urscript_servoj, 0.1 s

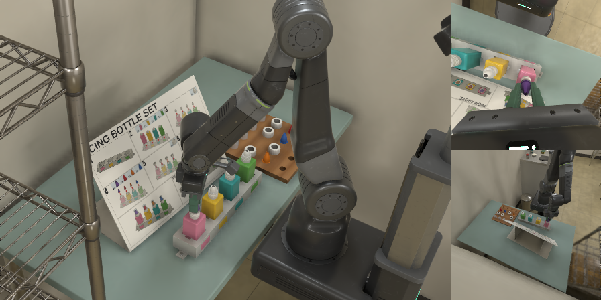R joints -34 22 120 0 37 13, 341 114 144, 0 0 -100, -37 93 0, 19. Torso joints 487. Base. Camera -210 1024 1242, 35 -67 -65, -86 -51 6
servoj([-0.6018, 0.3912, 2.1004, -0.0012, 0.6519, 0.2213])
rq_move(211)
set_torso([0.487])
set_base([0.000, 0.000, 0.0000])

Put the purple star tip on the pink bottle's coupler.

servoj([-0.6025, 0.4062, 2.1077, -0.0011, 0.6297, 0.2218])
rq_move(255)
set_base([0.000, 0.000, 0.0001])
